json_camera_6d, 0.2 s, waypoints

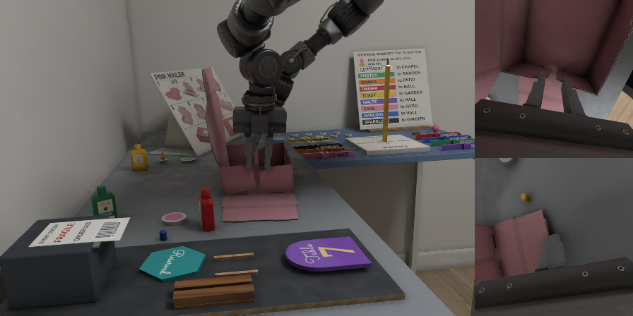R 48 -33 1274, -41 91 -1, 5 4 100, 0. L 46 11 887, -1 95 30, 100 1 -1, 28. Base. Camera 305, -5 -97 -25
{"right": {"position": [0.048, -0.033, 1.274], "rotation": [-0.911, -0.407, 0.065, 0.054, 0.038, 0.998], "gripper": 0.000}, "left": {"position": [0.046, 0.011, 0.887], "rotation": [0.013, -0.303, 0.953, 1.000, 0.012, -0.010], "gripper": 0.028}, "base": [0.000, 0.000, 0.000]}

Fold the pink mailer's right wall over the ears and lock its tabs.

{"right": {"position": [0.047, -0.036, 1.273], "rotation": [-0.908, -0.397, 0.134, 0.060, 0.194, 0.979], "gripper": 0.000}, "left": {"position": [0.047, 0.019, 0.887], "rotation": [0.013, -0.300, 0.954, 1.000, 0.011, -0.010], "gripper": 0.030}, "base": [0.000, 0.000, 0.001]}
